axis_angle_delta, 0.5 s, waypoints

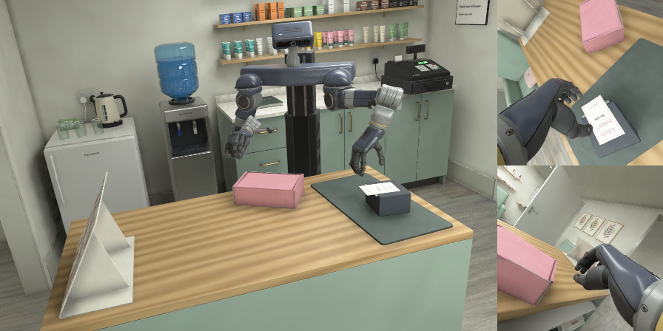R 435 -143 994, 71 1 -70, 70 1 71, 6, tips 15 43 124, 21 63 125, 4 65 125, -12 51 121, -28 53 109. L 587 382 1031, -12 25 -96, -42 87 27, 63, tips 15 -8 124, 21 -86 125, 4 -86 125, -13 -87 121, -28 -89 109. Base. Camera 1919 463 1555, -87 -34 -35, -33 94 -8

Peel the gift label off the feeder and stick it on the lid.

right position: 0.0 0.0 0.0; gripper: 0.0; thumb: 0.0 -0.2 0.0; index: 0.0 -0.9 0.0; middle: 0.0 -1.0 0.0; ring: 0.0 0.0 0.0; little: 0.0 0.0 0.0
left position: 0.0 -0.1 -2.7; gripper: 6.3; thumb: 0.0 0.0 0.0; index: 0.0 0.0 0.0; middle: 0.0 0.0 0.0; ring: 0.0 0.0 0.0; little: -0.1 -0.2 -0.1
base: 0.0 0.0 0.0
